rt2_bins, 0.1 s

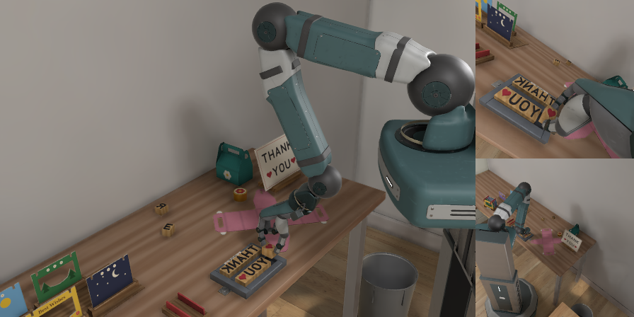R 377 -106 59, 12 15 -98, 80 -60 0, 15, tips 15 27 125, 15 69 125, 7 45 63. Base. Camera 347 900 811, 9 -89 -45, -100 -9 -3

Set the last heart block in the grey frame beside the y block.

0 128 129 127 129 127 126 255 128 128 128 128 128 128 128 128 128 128 128 128
